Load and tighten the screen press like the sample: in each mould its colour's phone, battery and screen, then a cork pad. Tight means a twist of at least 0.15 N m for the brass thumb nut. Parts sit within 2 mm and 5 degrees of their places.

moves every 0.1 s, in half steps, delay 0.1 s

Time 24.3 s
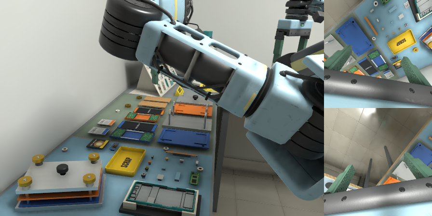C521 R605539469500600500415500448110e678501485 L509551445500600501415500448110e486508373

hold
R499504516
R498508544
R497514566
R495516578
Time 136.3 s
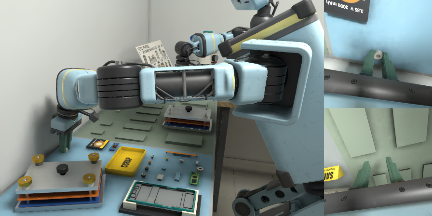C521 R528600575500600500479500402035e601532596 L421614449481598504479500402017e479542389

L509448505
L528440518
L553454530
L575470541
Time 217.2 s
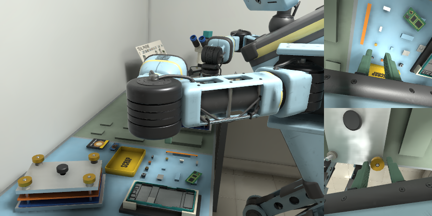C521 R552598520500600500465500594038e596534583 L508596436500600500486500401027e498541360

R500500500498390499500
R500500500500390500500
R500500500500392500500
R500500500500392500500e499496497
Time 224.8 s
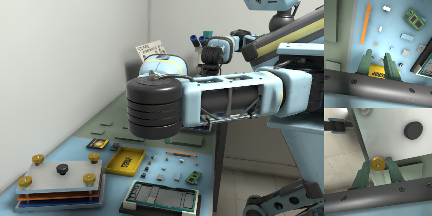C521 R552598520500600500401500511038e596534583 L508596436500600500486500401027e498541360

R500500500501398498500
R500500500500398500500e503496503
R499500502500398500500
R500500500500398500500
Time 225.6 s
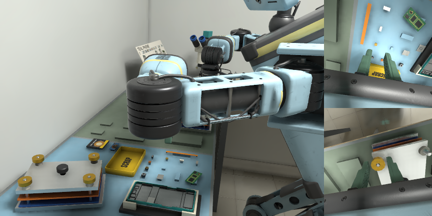C521 R552598520500600500497500400038e596533583 L508596436500600500486500401027e498541360

R500500500500406500500
R500498500500440500500
R500500500
hold
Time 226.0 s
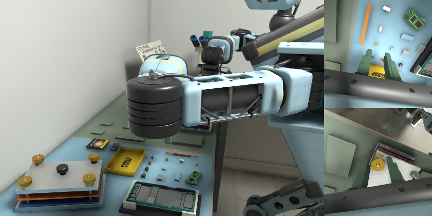C521 R552598520500600500541500409038e596533583 L508596436500600500486500401027e498540360

R500500500500500500482
hold
hold
hold
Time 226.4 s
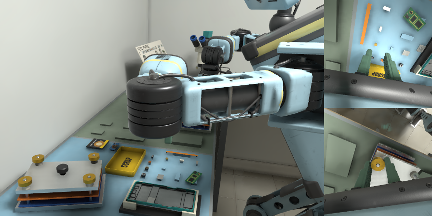C521 R552598520500600500542500409029e596533583 L508596436500600500486500401027e498540360

R500500500500508500500
R500500500500546500500
R500500500500588500500e498496499
R500500500500606500500
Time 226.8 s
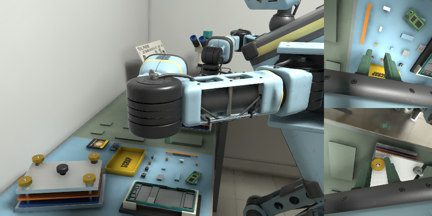C521 R552598520500600500508500400029e596533582 L508596436500600500486500401027e498541360

R500500500500610500500
R500500500500610500500
R500500500500610500500e500498500
R500500500500610500500
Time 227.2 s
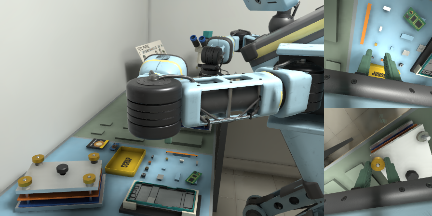C521 R552598520500600500440500420029e596534583 L508596436500600500486500401027e498541360

R500500500500610500500
R500500500502610501500e498500499
R500500500502610501500
R500500500500610500500
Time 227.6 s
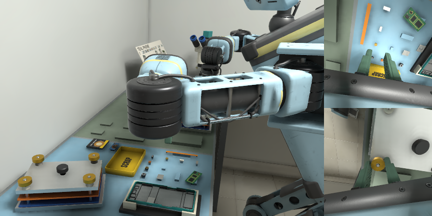C521 R552598520500600500400500502029e596534582 L508596436500600500486500401027e498540360

R500500500499608502500e502500501
R500500500499608502500
R500500500502610501500
R500500500502610501500e501498503
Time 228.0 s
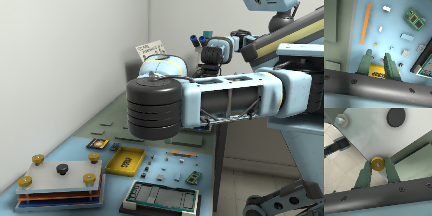C521 R552598520500600500426501567029e596534583 L508596436500600500486500401027e498541360

R500500500501610503500
R500500500501610503500
R500500500500610500500e500500500
R500500500500610500500
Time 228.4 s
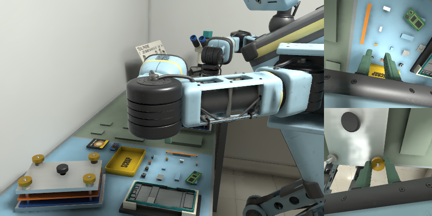C521 R552598520500600500500500600029e596535583 L508596436500600500486500401027e498541360

R500500500500610500500
R500500500500610500500e500498500
R500500500500610500500
R500500500500610500500
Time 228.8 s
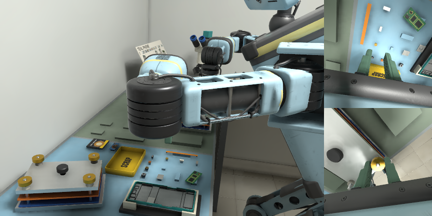C521 R552598520500600500574500567029e596535583 L508596436500600500486500401027e498540360

R500500500500610500500e500502500
R500500500502610501500
R500500500502602501500
R500500500500564500500
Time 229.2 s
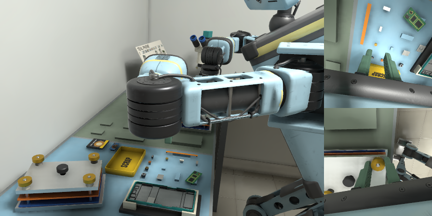C521 R552598520500600500600500491029e596535583 L508596436500600500486500401027e498540360

hold
hold
hold
R500500500500500500510
R500500500500500500509
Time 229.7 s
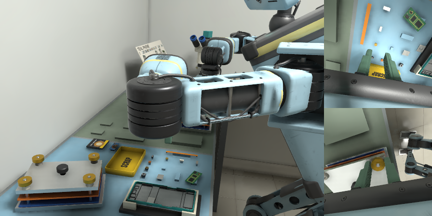C521 R552598520500600500596500473029e596536583 L508596436500600500486500401027e498540360

hold
hold
R500500500500476500500e500494500
R500500500500432500500
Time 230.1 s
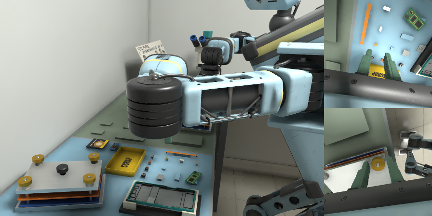C521 R552598520500600500596500473038e596536583 L508596436500600500486500401027e498540360

R500500500500400500500
R500502500500392500500e500498500
R500500500498390499500
R500500500498390499500e502494501
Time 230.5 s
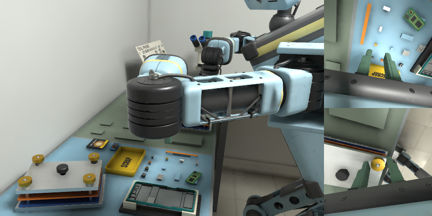C521 R552598520500600500593500536038e596535583 L508596436500600500486500401027e498540360

R500500500500390500500
R500500500500390500500
R500500500500390500500e500496500
R500500500500390500500
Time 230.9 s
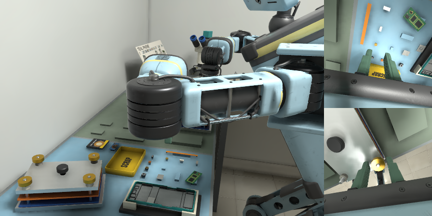C521 R552598520500600500536500593038e596535583 L508596436500600500486500401027e498541360

R500498500500390500500
R500500500500390500500e500496500
R500500500500392500500
R500500500501392498500
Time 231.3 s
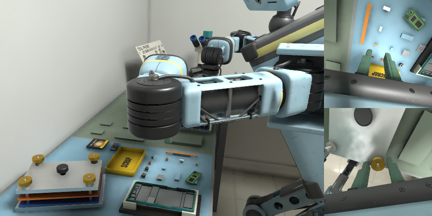C521 R552598520500600500455500589038e596534583 L508596436500600500486500401027e498541360

R500500500501390498500e498496499
R500500500500390500500
R500500500500390500500
R502502501499390497500e500500500
